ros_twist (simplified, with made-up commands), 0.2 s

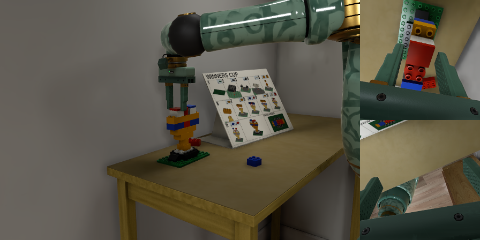R 543 -361 1188, 0 0 -100, 0 -100 0, 110. L 559 301 979, 0 2 -100, 97 26 0, 44. Base. Camera -270 876 1134, 80 -57 -19, -58 -81 -2

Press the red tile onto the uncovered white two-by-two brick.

right_twist: {linear: {x: 0.000, y: 0.000, z: 0.000}, angular: {x: 0.00, y: 0.00, z: 0.00}}
right_gripper: {position: 0.110}
left_twist: {linear: {x: 0.001, y: 0.001, z: 0.024}, angular: {x: 0.00, y: 0.00, z: 0.00}}
left_gripper: {position: 0.044}
cmd_vel: {linear: {x: 0.000, y: 0.000}, angular: {z: 0.00}}
